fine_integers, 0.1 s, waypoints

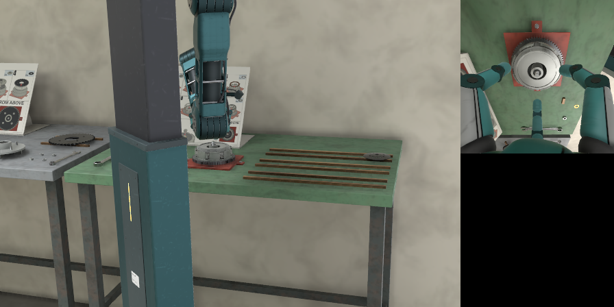R 236 277 955, 0 0 -100, -99 -17 0, 89, tips 0 -58 153, 44 25 152, -44 25 152. Base. Camera -745 -1385 1404, 51 82 -26, 84 -54 -3
23568,27735,95466,24025,-20228,-46,8949,0,-5820,15274,4378,2528,15245,-4364,2519,15228,0,0,0

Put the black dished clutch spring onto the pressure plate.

23553,27736,95354,24026,-20222,-44,7932,0,-5024,15274,3999,2286,15250,-3956,2290,15230,312,1,36
